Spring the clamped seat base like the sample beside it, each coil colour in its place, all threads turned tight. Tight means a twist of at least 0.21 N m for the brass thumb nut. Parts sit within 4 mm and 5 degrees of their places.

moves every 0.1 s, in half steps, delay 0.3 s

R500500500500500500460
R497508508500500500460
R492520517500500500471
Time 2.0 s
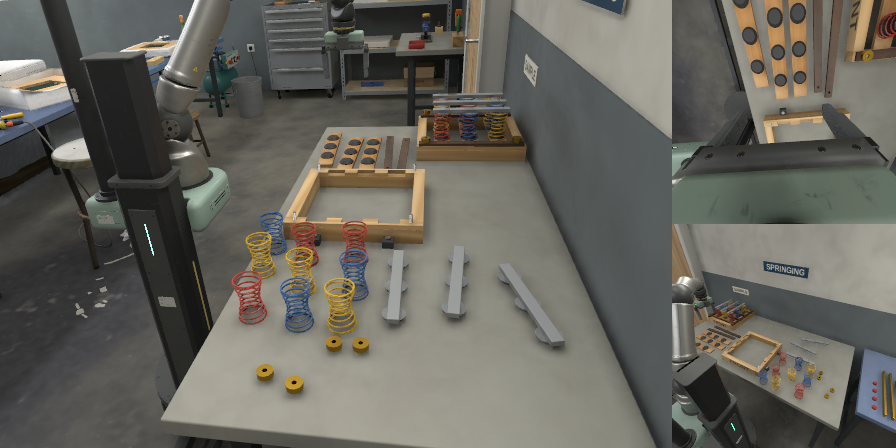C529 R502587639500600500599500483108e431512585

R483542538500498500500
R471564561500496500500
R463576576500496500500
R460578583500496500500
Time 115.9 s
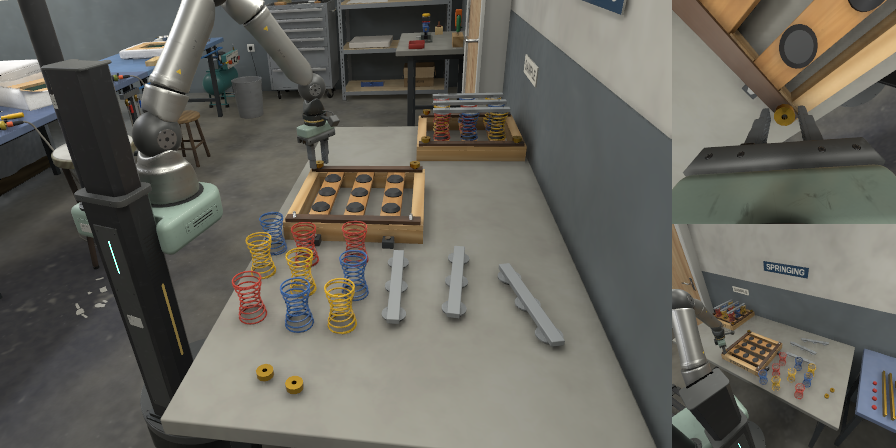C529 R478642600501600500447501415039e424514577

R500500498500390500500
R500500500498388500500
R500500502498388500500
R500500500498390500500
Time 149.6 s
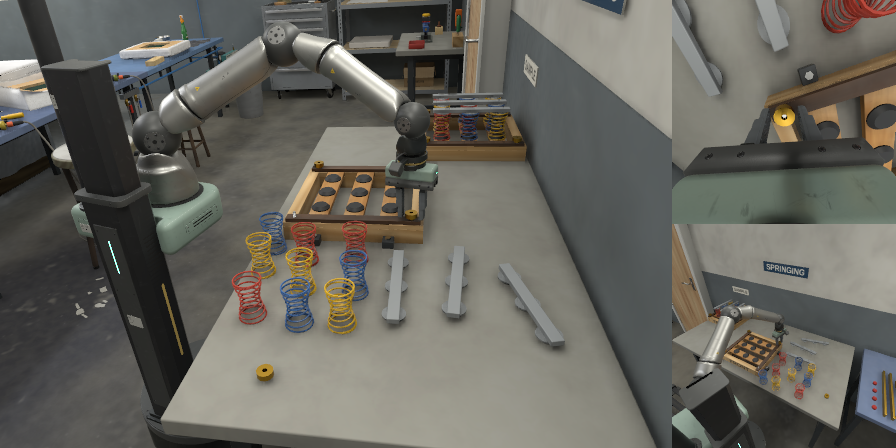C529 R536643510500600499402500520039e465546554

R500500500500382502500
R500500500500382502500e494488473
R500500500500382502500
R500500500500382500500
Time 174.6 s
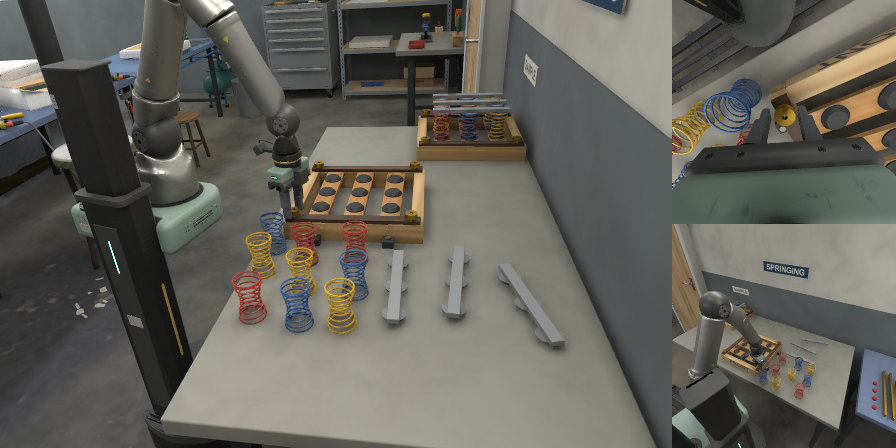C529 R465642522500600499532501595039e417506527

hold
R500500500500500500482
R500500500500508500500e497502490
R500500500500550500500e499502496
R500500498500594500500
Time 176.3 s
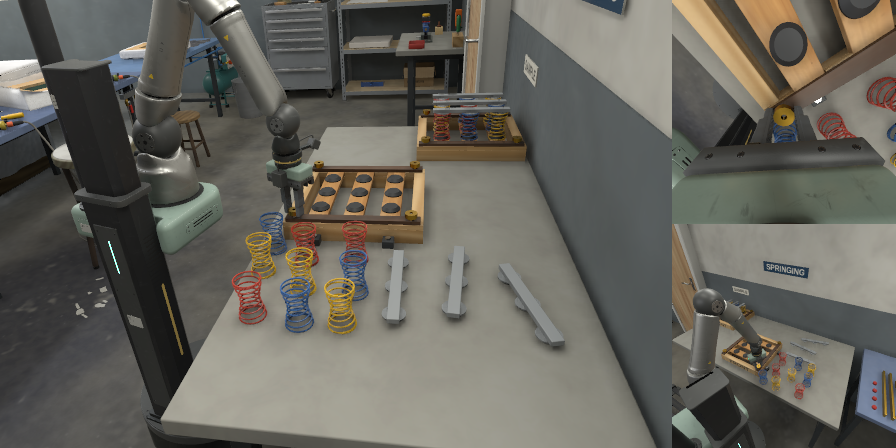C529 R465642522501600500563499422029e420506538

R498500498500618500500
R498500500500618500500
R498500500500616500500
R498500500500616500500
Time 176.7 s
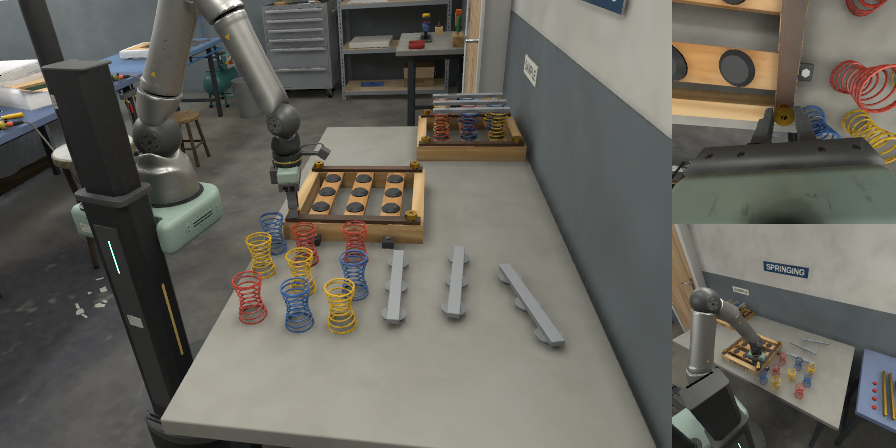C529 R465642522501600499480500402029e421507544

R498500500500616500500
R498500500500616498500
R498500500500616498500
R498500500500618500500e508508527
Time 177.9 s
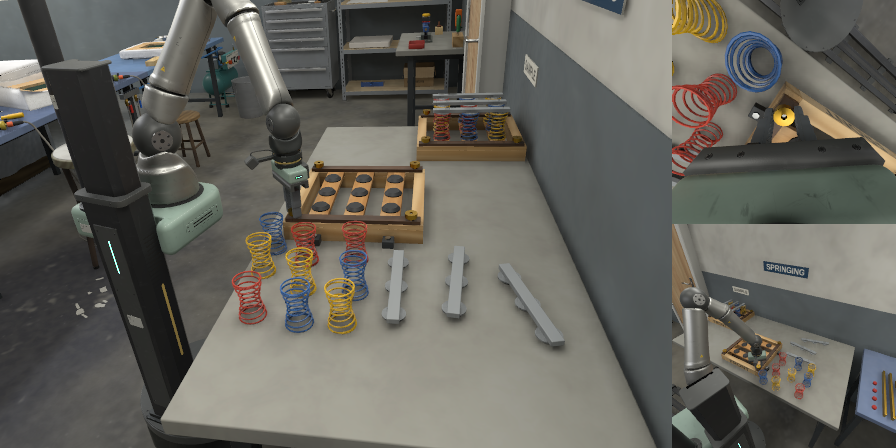C529 R465642522500600500472500596029e429513566

R500502498498616500500
R500502498498608500500
R500500498500566500500
R500500498500516500510
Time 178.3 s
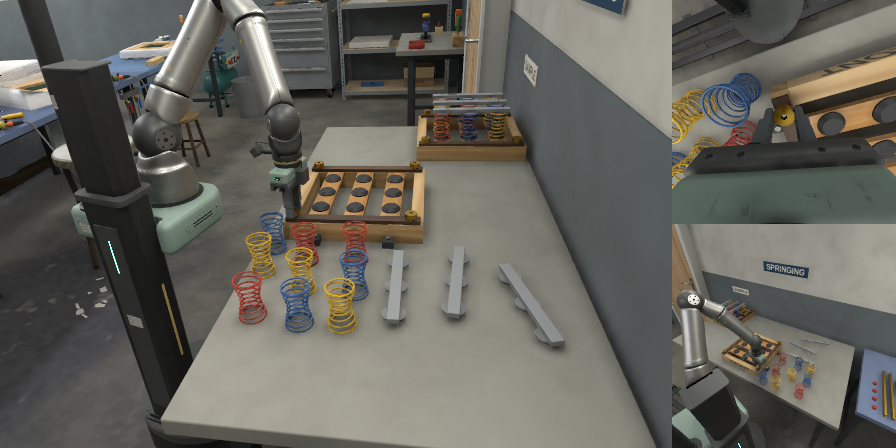C529 R465642522500600500557500582029e433520579

R498500498498456500500
R498500498498406500500
R500502500500386502500
R500502500500384502500
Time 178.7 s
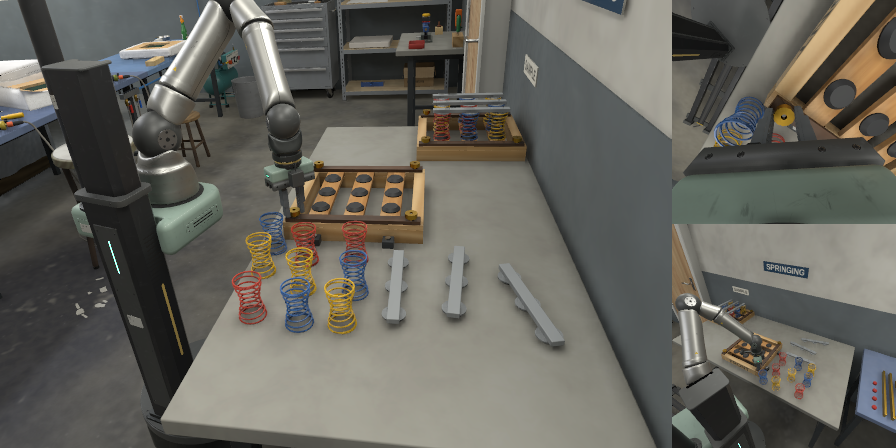C529 R465642522500600500581500559039e434522581

R500500500500384500500
R500498500500384500500
R500500500500384500500
R500500500500384502500
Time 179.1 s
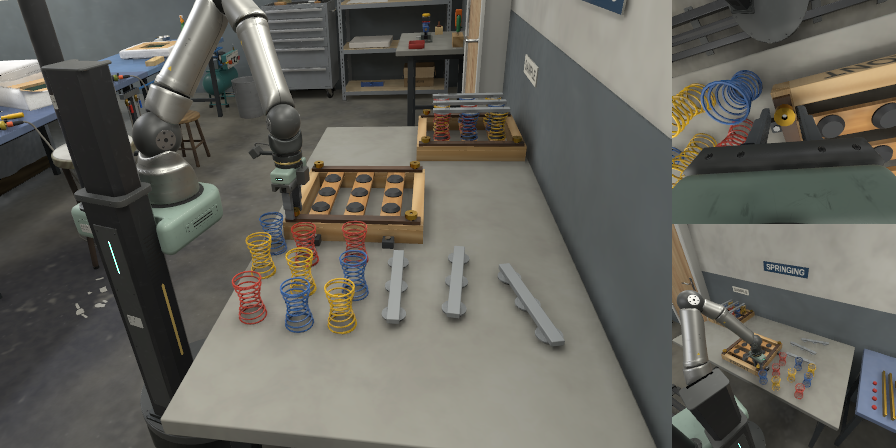C529 R465642522500600499510501599039e430515570

R500500500500384502500
R500500500500384500500
R500498498500384500500
R500500500500384502500
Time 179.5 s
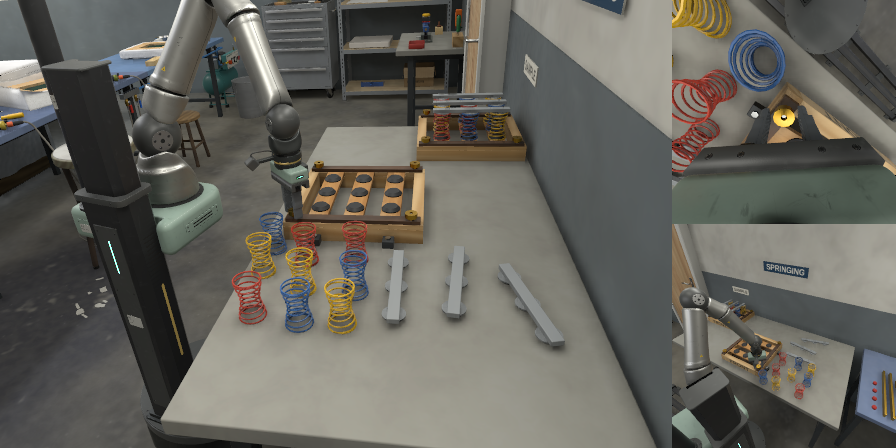C529 R465642522500600499429501571039e427511560

R500500500500384502500
R500500500500384500500
R500500500500384500500
R500500500500386502500
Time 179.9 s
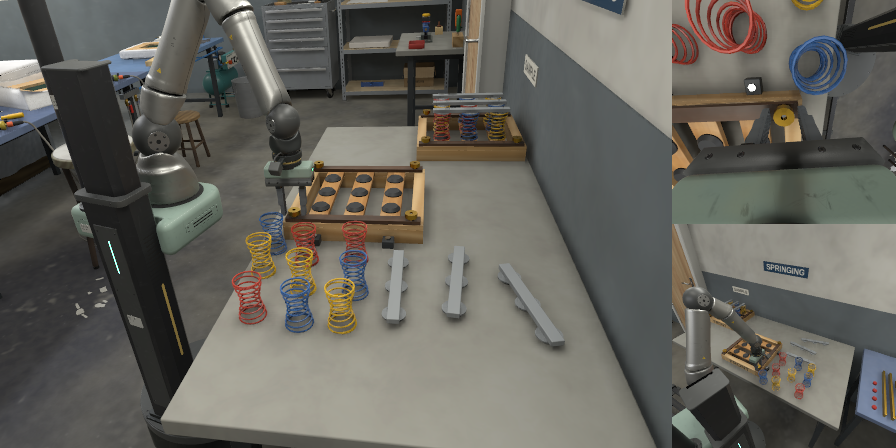C529 R465642522500600499401500490039e424508552

R500500500500384502500
R500500500500384500500
R500500500500384500500
R500500500500386502500
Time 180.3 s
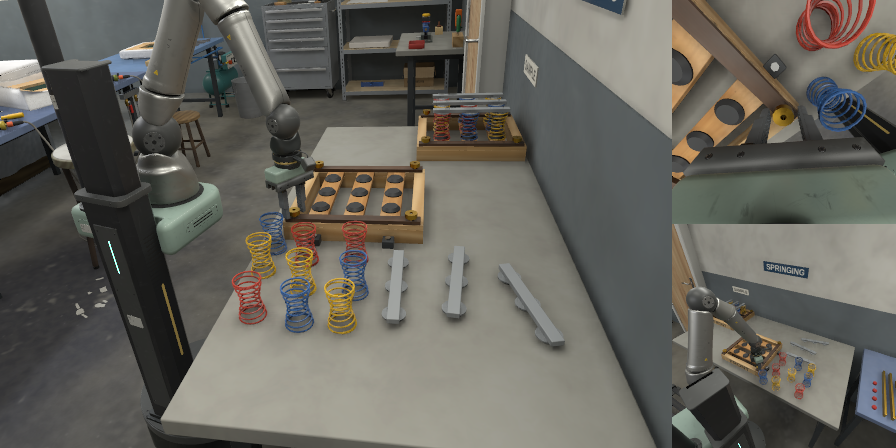C529 R465642522500600499444499417039e422507546

R500500500500384502500
R500500500500384500500
R500500500500384500500
R500500500500384502500
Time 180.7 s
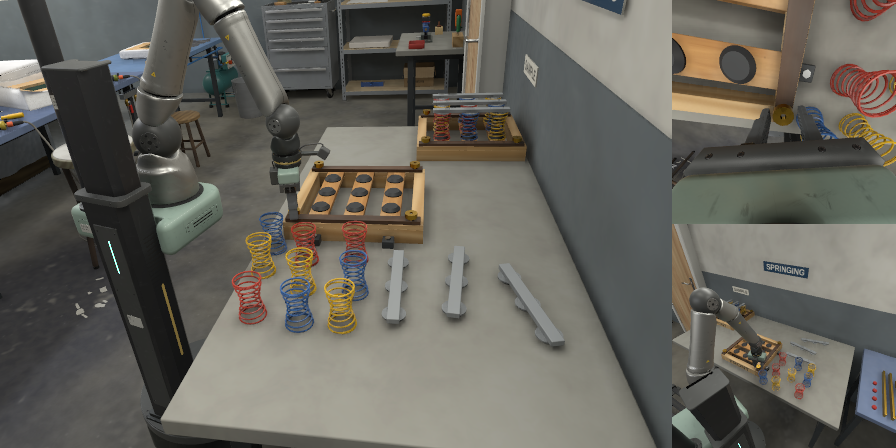C529 R465642522500600499529499404039e421507540

R500500500500384502500
R498500500500384500500
R498500500500384500500
R500500500500384500500
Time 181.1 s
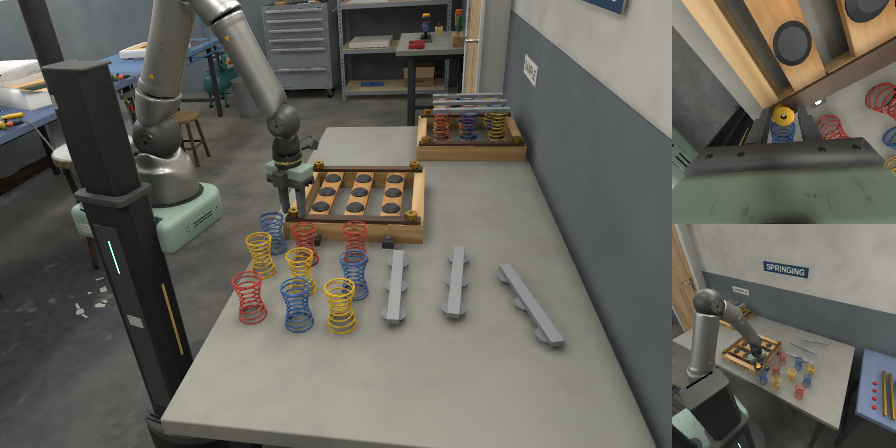C529 R465642522500600499593500462039e419506535

R502500500500384500500
R500500500500386500500
R500500500500384500500
R500500500500392500500
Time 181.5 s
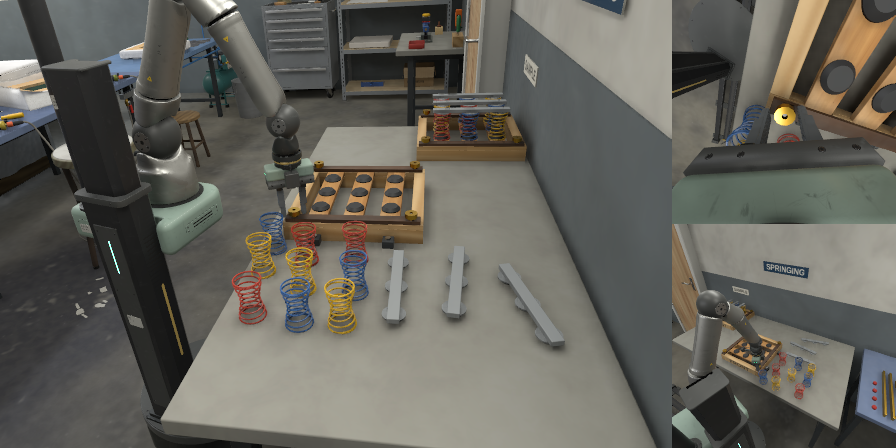C529 R465642522500600499588500547039e418507530

R500500500500434500500
R500500500500476500500
hold
hold
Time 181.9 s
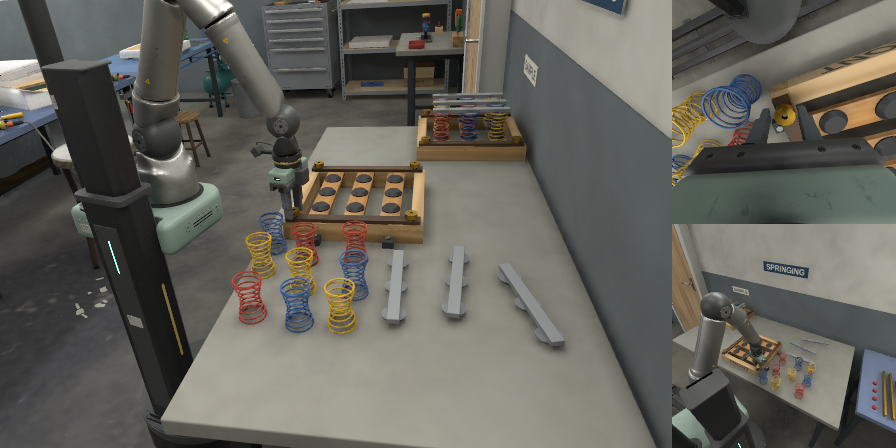C529 R465642522501600499527500596039e416507525

R500500500500502500482e499500492
R500500500500510500500e498502488
R498500500500550500500e500500498
R498500500500592500500
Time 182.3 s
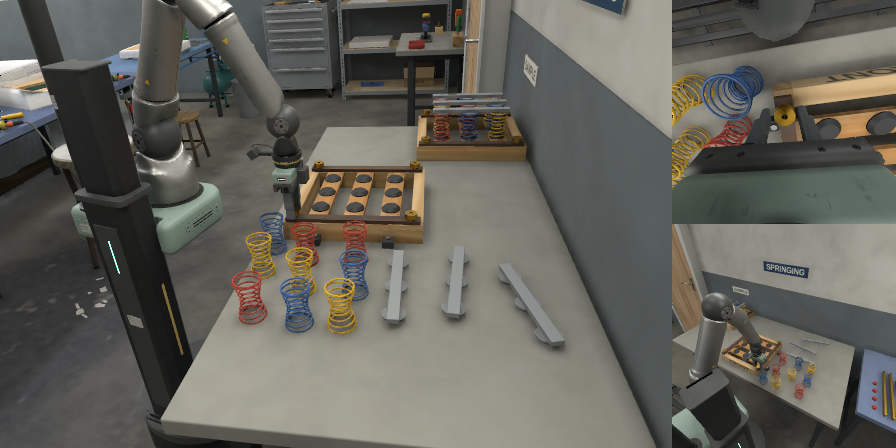C529 R465642522501600500522500598039e416507524

R498500500500614500500
R498500500500618500500
R498500500500618500500
R498500500500618500500
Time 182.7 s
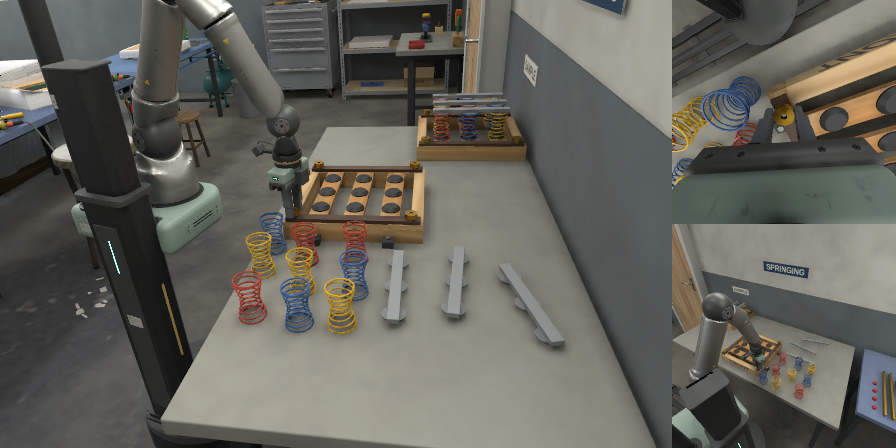C529 R465642522501600499564500577029e417507527

R498500500500618500500
R498500500500618498500
R498500500500618498500
R498500500500618500500
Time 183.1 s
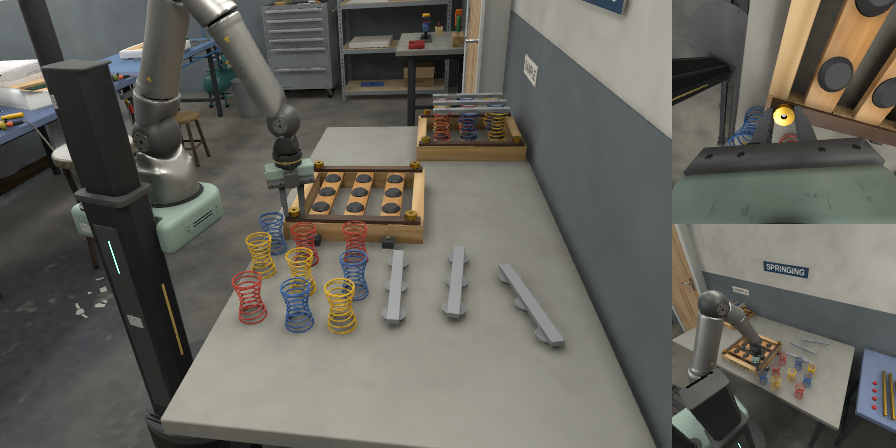C529 R465642522500600499600500500029e419506532

R498500500500618500500
R500500500500616500500
R500500500500616500500
R500500498500616500500
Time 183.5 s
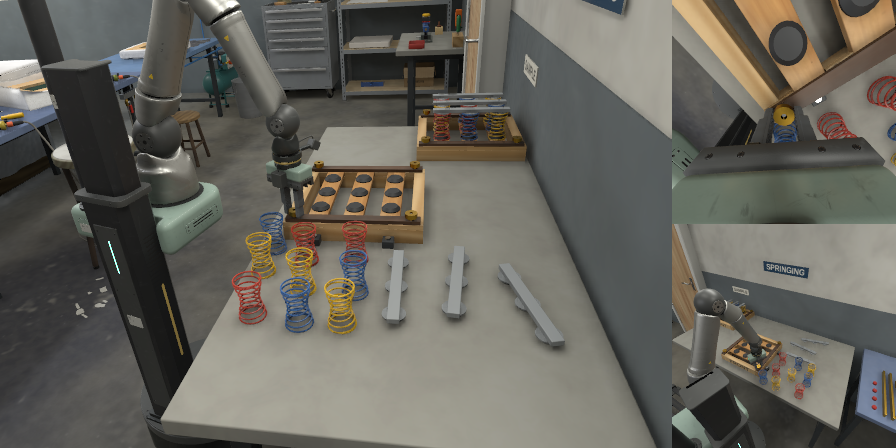C529 R465642522501600499562499422028e420506538

R500500498500616498500
R500500498500616498500
R500500498500616500500
R500500498500616500500
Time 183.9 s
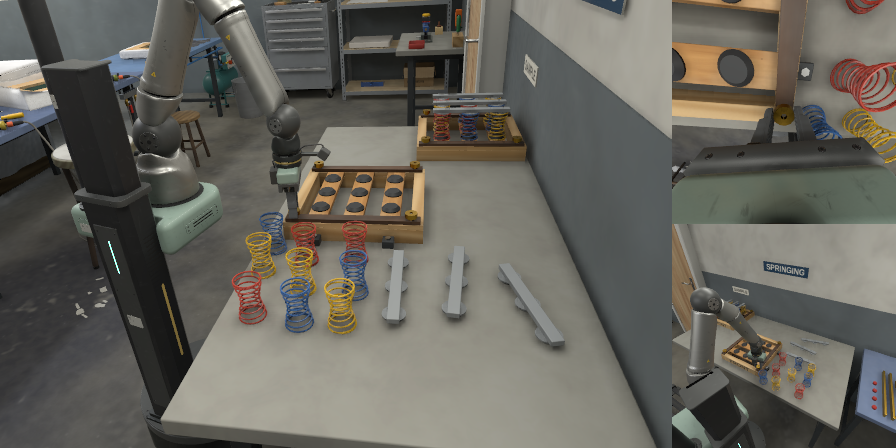C529 R465642522500600499479499402028e422507543

R498500498500616498500
R498500498500616498500e507504523
R498500498500616500500
R498500498500616500500
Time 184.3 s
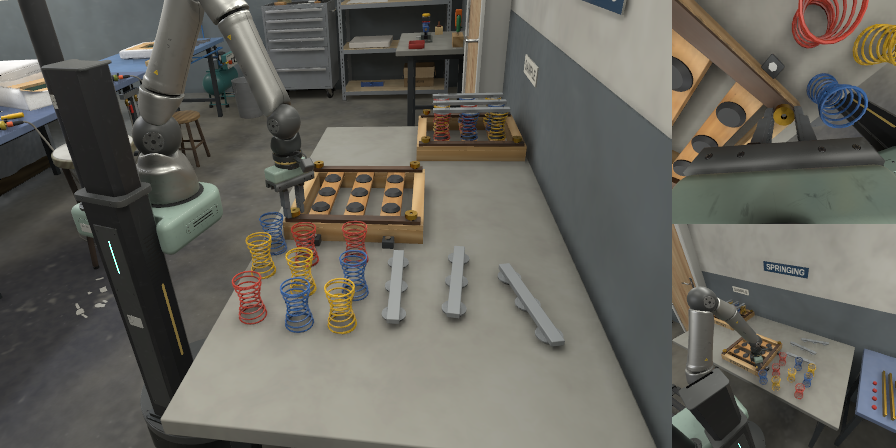C529 R465642522500600500411500454028e424508549

R500500500500616500500
R500502500500616500500
R500502500500616500500
R500502500500616500500
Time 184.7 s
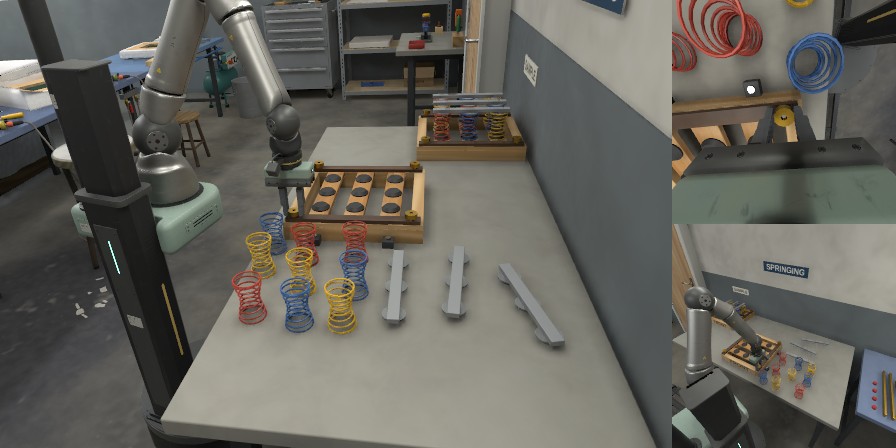C529 R465642522500600500408500539027e426509556

R500502500498616500500e512518542
R500502500498616500500
R500502498500616500500e520530557
R500502498500616498500
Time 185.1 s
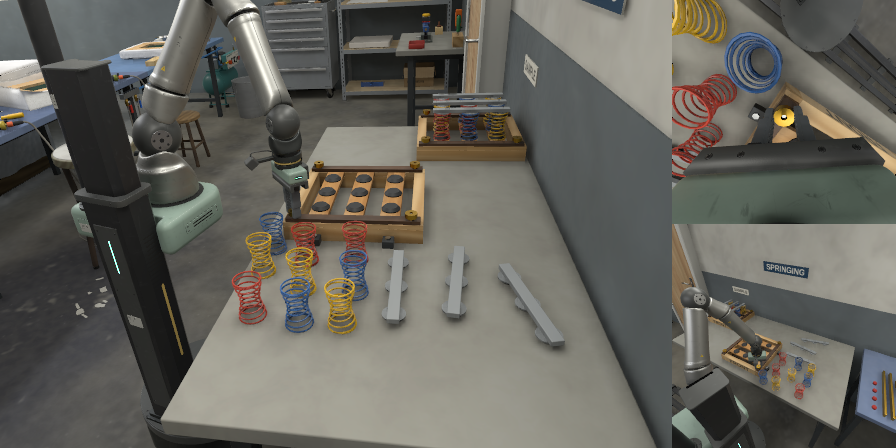C529 R465642522500600500472500596027e429513565

R500502498498616500500
R500502498498608500500e525544564
R501502496498568500500
R501502496498516500512
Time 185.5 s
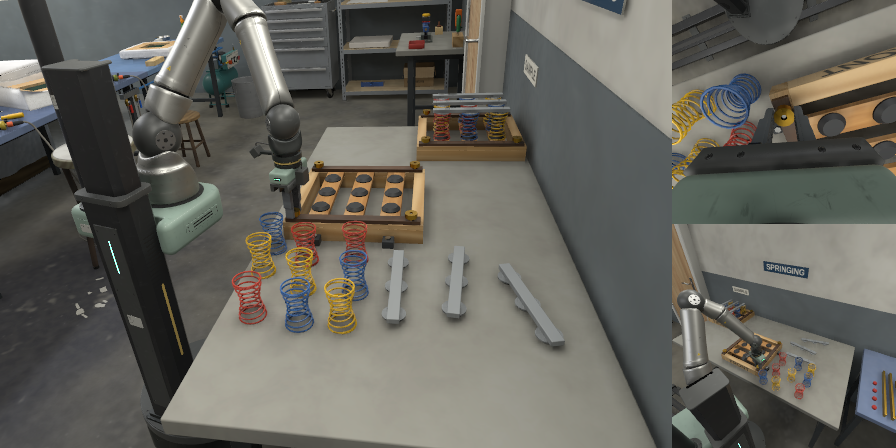C529 R465642522501600500557500583027e433519578

R501502496500456502500
R500502500500410502500
R498500500498392500500
R498498500500388500500
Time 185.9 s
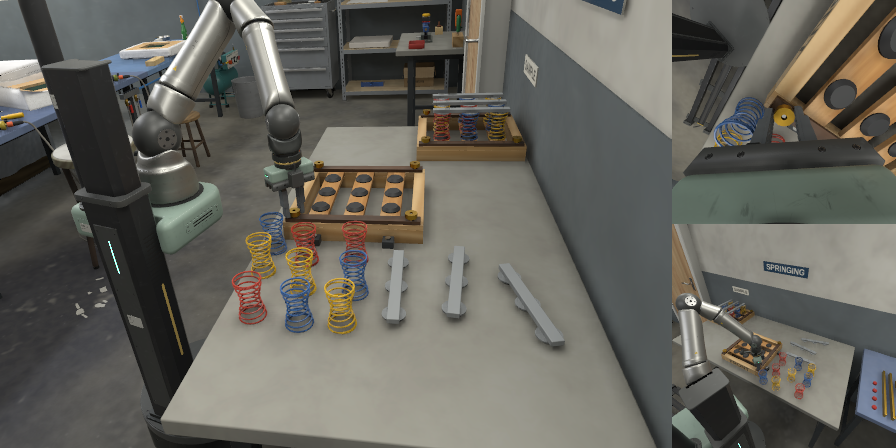C529 R465643522501600500581500558039e435522581

R500500500500388502500
R500500500500388500500
R500500500500390500500
R500500500500390500500
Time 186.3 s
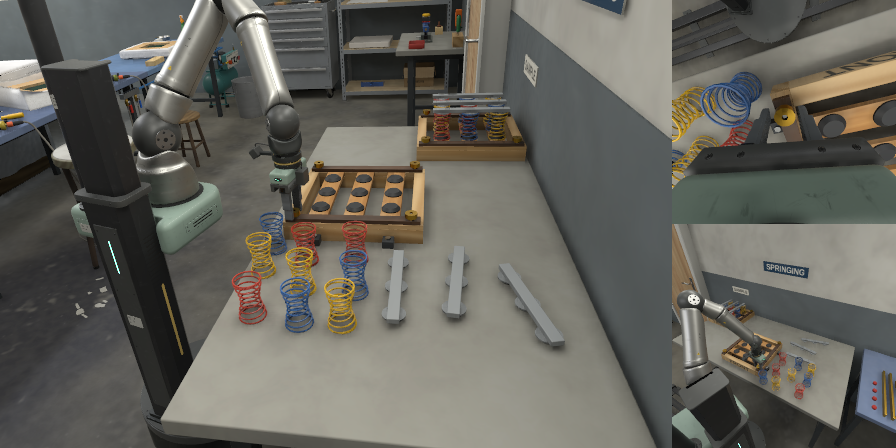C529 R465643522500600500514500599039e431515571

R500500500500388500500
R500498500500390502500
R500500500500390502500
R500500500500390500500
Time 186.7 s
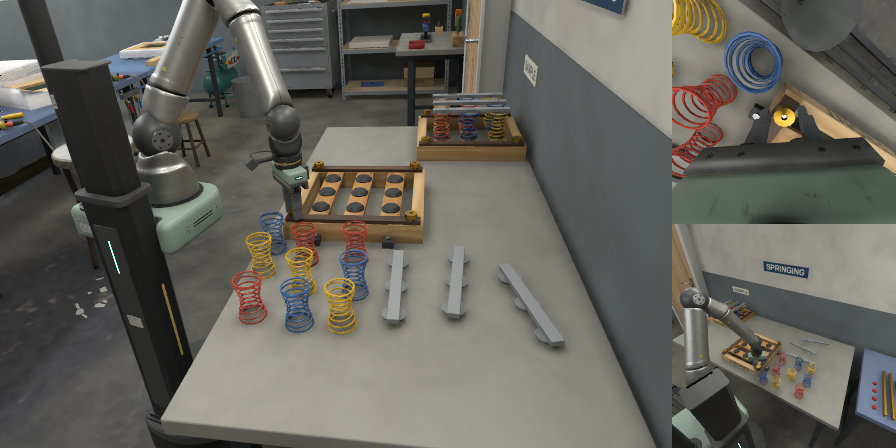C529 R465643522501600499435501576039e427511560

R500500500500388500500
R500500500500388500500
R500500500500390500500
R498500500500390502500
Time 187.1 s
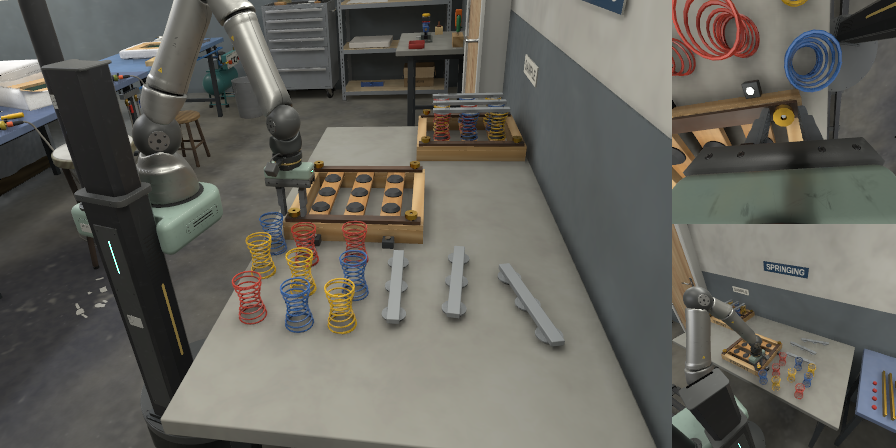C529 R465642522501600499400501502039e425508553

R500500500500388502500
R502500500500388500500
R500500500500390500500
R500500500500390502500
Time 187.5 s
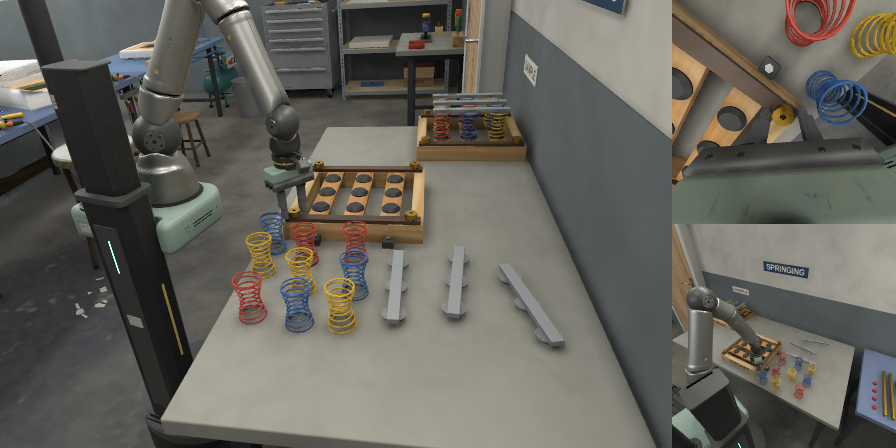C529 R465643522500600499433500426039e423507546

R500500500500390502500
R500500500500390500500
R500500500500388500500
R498500500500388500500
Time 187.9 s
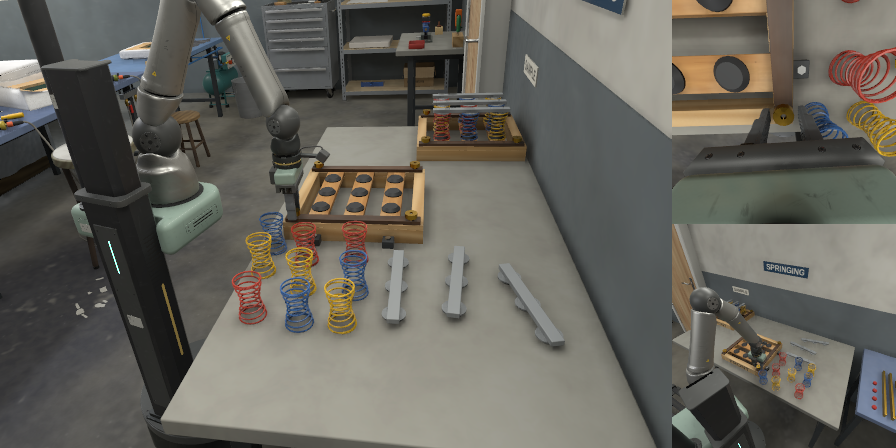C529 R465643522500600499511499401039e422507541

R500500500500390500500
R500500500500398500500
R500500500500436500500
hold
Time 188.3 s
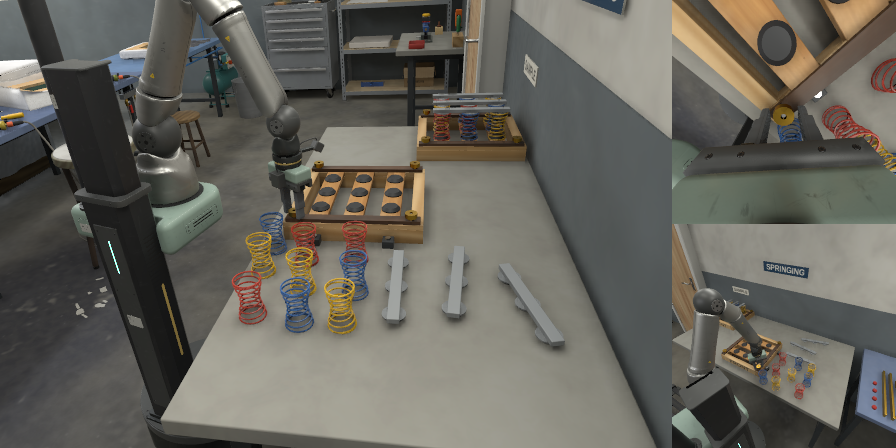C529 R465643522500600500582499442039e420506536

R500500500500498500500
hold
R500500500500500500481
hold
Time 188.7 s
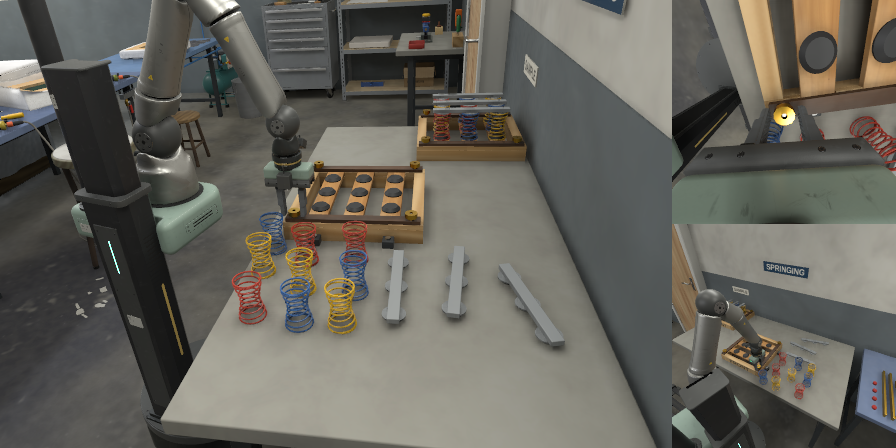C529 R465643522501600500597499478039e419506534

R500500502500510500500
R500500502500550500500
R500500502500594500500
R500500500500614500504
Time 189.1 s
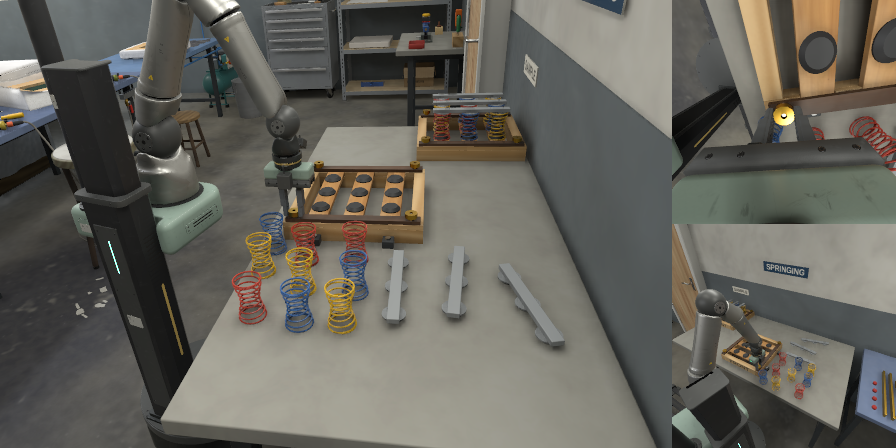C529 R465643522501600500597499477027e420506534

R500500500500616500500
R500500500500618500500
R500500500500618498500
R502500500500616498500
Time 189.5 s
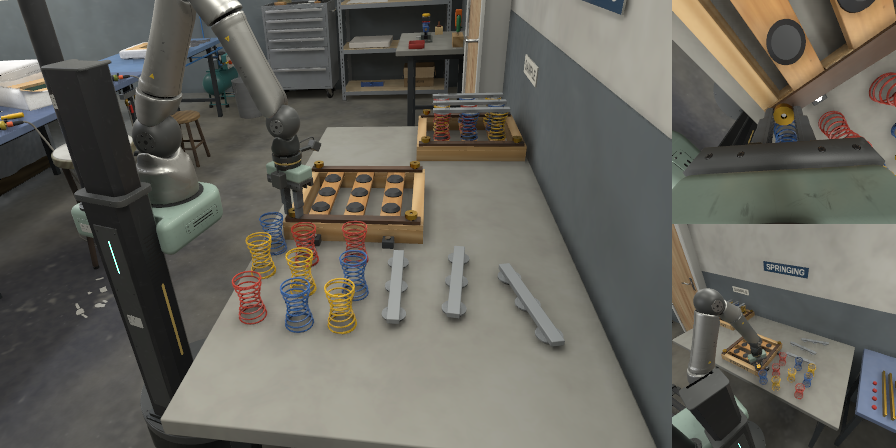C529 R465643522500600499560499420027e421506539

R502500498500616500500
R502500498500618500500
R500500498500618498500
R500500498500616498500
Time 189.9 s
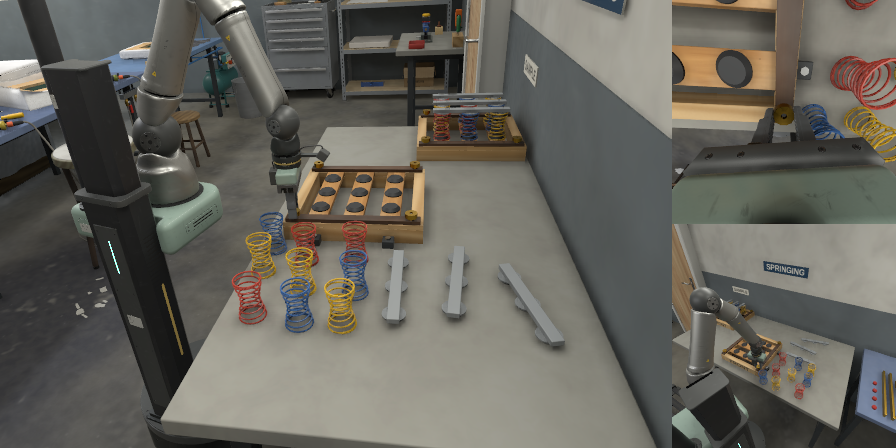C529 R465643522500600500476500403027e423507545

R501500496500616500500
R501500496500618500500
R501500496498618500500
R499500496498616500500e508508531
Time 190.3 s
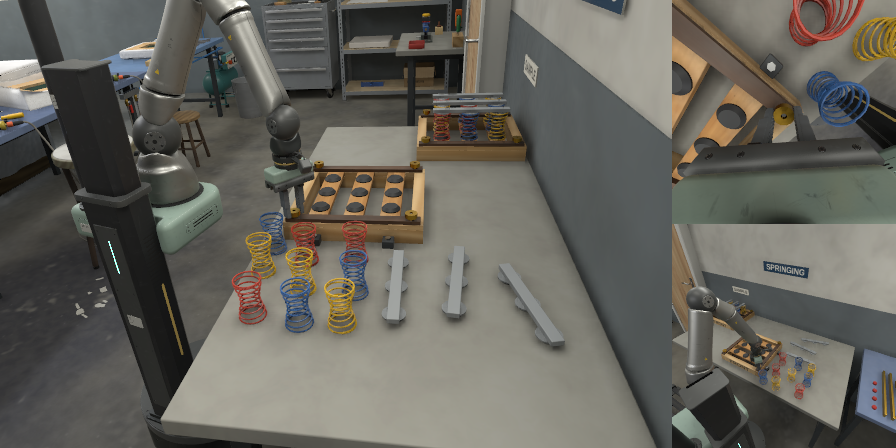C529 R465643523500600500405500467027e425508551

R499500496498608500500
R499500496498568500500
R499500496498526500500
hold
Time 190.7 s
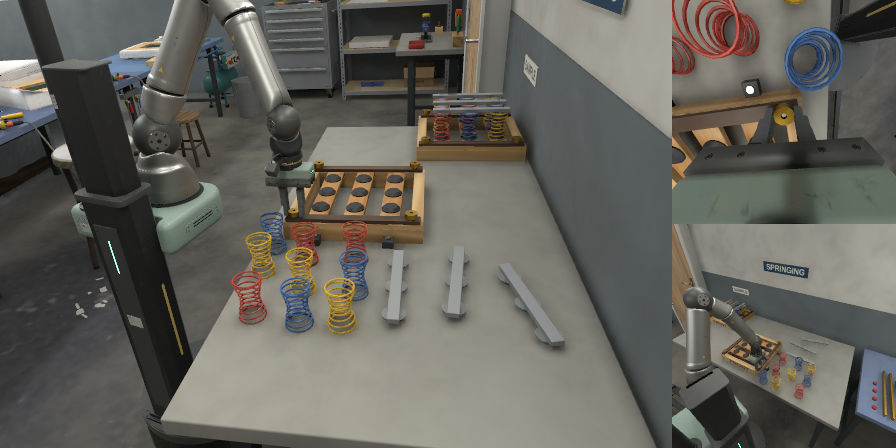C529 R465643523500600500409500542027e427510558

hold
R498500498500512500490
R498500498500526500500
R496500497500532500500
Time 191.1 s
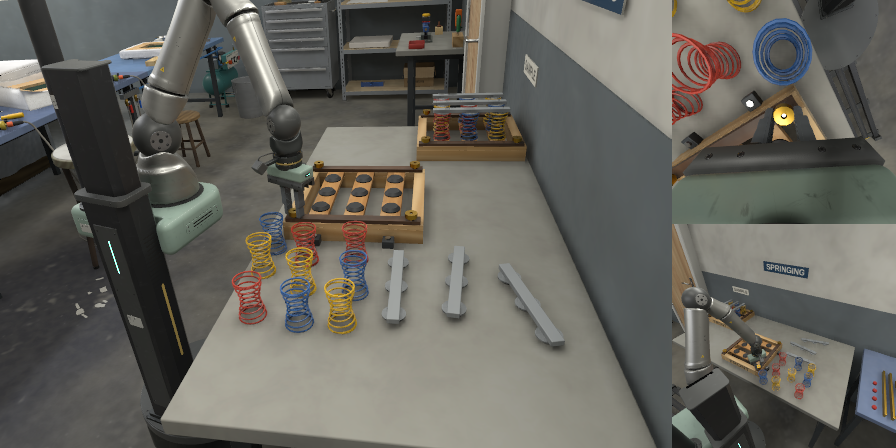C529 R465643523500600500420500561027e427511560

R496500497500534500500
R496500497500534500500
R496500497498534500500
R496500497500536500500
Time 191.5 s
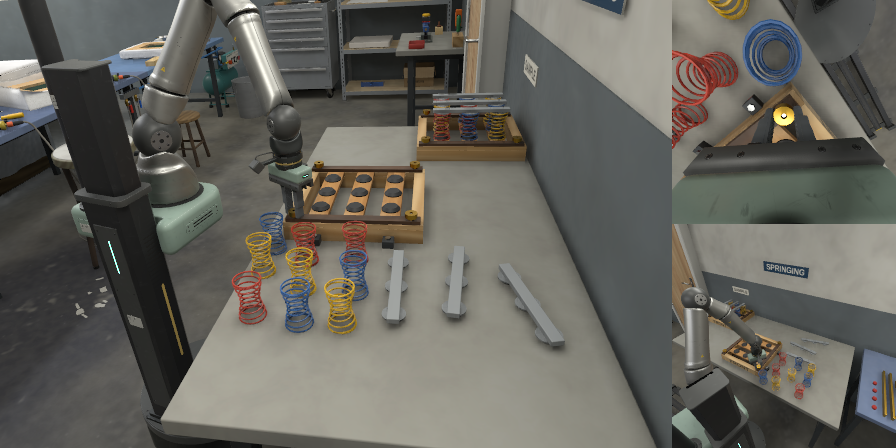C529 R465643522500600500434500575027e428512562

R496500497500534500500
R498500498500526500500
R500500500500518500500
R500500500500492500500
